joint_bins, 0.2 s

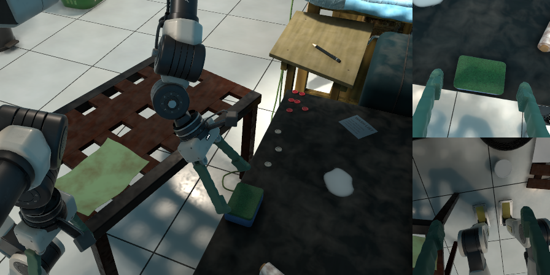R joints 114 -10 -101 106 -84 -13 -154, 337 53 61, -7 0 -100, 0 -100 0, 124. L joints -42 128 35 124 -23 -49 140, 567 357 66, 57 1 -82, 2 -100 0, 120. Torso joints 251. Camera 765 -219 751, -31 68 -66, 91 41 -1

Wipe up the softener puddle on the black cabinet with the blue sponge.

128 128 128 129 128 128 129 255 115 136 130 109 141 134 121 247 128
